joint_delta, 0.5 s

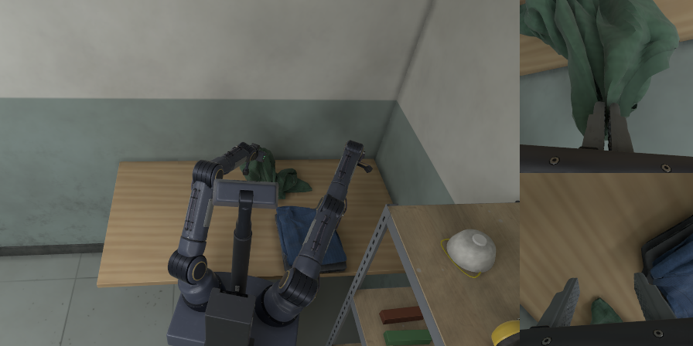R joints 8 70 -6 3 -15 94 -88, 706 -362 212, 15 -4 -99, -95 26 -15, 60. L joints -23 48 -13 69 -20 21 12, 736 59 253, 73 -17 -66, 23 97 0, 4. Torso joints 517. Base. Camera -771 -99 1603, 71 7 -70, 17 -98 8

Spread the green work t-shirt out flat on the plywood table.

R500500500501500499500500 L455376446577480476526497 B500500500
